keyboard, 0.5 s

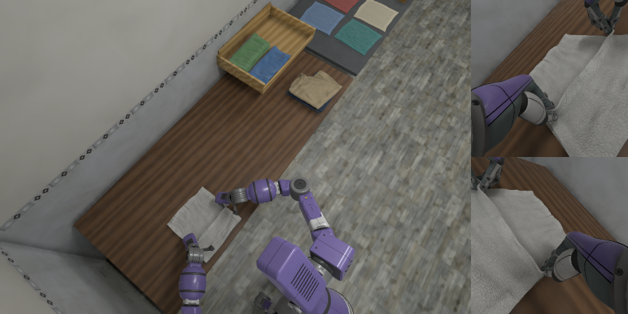R -34 1539 398, 11 99 -3, -96 12 27, 0, tips 15 44 123, 23 49 125, 7 47 125, -12 47 122. L -183 1541 186, 6 99 -10, 50 -12 -86, 0, tips 18 -40 125, 23 -52 126, 6 -50 126, -12 -47 122. Base. Camera 1583, 2 91 41, 100 -2 0

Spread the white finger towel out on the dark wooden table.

R> a6 f14 w5 l1 L> a6 f11 w5 k1
